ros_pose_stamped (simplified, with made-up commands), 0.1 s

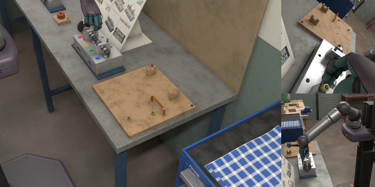R 556 176 118, 0 1 -100, -6 -100 -1, 20, tips 15 29 125, 24 64 125, 6 64 125, -10 40 65, -22 39 59. Base. Camera -13 -1066 971, 41 60 -69, 84 -53 3
pose: {position: {x: 0.5562, y: 0.1757, z: 0.1178}, orientation: {x: -0.999, y: 0.031, z: -0.002, w: 0.004}}
gripper: {position: 0.0199}
thumb: {thumb_x: 0.0151, thumb_y: 0.0291, thumb_z: 0.1246}
index: {index_x: 0.0235, index_y: 0.0640, index_z: 0.1249}
middle: {middle_x: 0.0060, middle_y: 0.0640, middle_z: 0.1250}
ring: {ring_x: -0.0096, ring_y: 0.0399, ring_z: 0.0654}
little: {little_x: -0.0217, little_y: 0.0390, little_z: 0.0591}
base: {forward: 0.0000, left: 0.0000, turn_left: 0.000}

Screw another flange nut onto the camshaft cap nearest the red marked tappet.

pose: {position: {x: 0.5559, y: 0.1763, z: 0.1189}, orientation: {x: -0.951, y: -0.308, z: 0.000, w: -0.001}}
gripper: {position: 0.0198}
thumb: {thumb_x: 0.0150, thumb_y: 0.0292, thumb_z: 0.1247}
index: {index_x: 0.0234, index_y: 0.0646, index_z: 0.1251}
middle: {middle_x: 0.0059, middle_y: 0.0639, middle_z: 0.1251}
ring: {ring_x: -0.0096, ring_y: 0.0399, ring_z: 0.0658}
little: {little_x: -0.0216, little_y: 0.0390, little_z: 0.0597}
base: {forward: 0.0001, left: -0.0001, turn_left: -0.001}
